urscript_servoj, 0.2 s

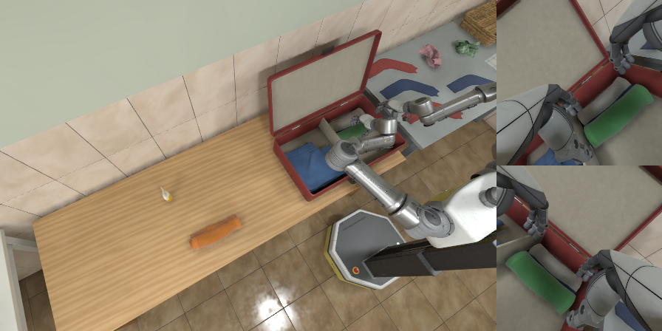R joints 92 66 -108 127 40 -53 95, 620 -183 213, 0 1 -100, 99 14 1, 68, tips 12 9 134, 25 93 135, 6 93 135, -11 94 131. L joints 88 39 -93 118 46 -75 103, 616 -16 213, 1 0 -100, -99 10 -1, 68, tips 12 -9 134, 24 -93 135, 7 -93 135, -12 -93 131. Torso joints 743. Base. Camera 235 910 1459, 35 -20 -92, -47 -88 1
servoj([1.6057, 1.1606, -1.8902, 2.2142, 0.6924, -0.9312, 1.6604]) # right
rq_move(88) # right
set_thumb([0.012, 0.009, 0.134]) # right
set_index([0.025, 0.093, 0.135]) # right
set_middle([0.006, 0.093, 0.135]) # right
set_ring([-0.011, 0.094, 0.131]) # right
servoj([1.5401, 0.6840, -1.6198, 2.0586, 0.8014, -1.3120, 1.7897]) # left
rq_move(88) # left
set_thumb([0.012, -0.009, 0.134]) # left
set_index([0.024, -0.093, 0.135]) # left
set_middle([0.007, -0.093, 0.135]) # left
set_ring([-0.012, -0.093, 0.131]) # left
set_torso([0.743])
set_base([0.000, 0.000, 0.0000])

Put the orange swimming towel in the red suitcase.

servoj([1.6072, 1.1571, -1.8899, 2.2143, 0.6938, -0.9346, 1.6618]) # right
servoj([1.5388, 0.6879, -1.6197, 2.0610, 0.7998, -1.3102, 1.7895]) # left
set_base([0.000, 0.013, 0.0000])
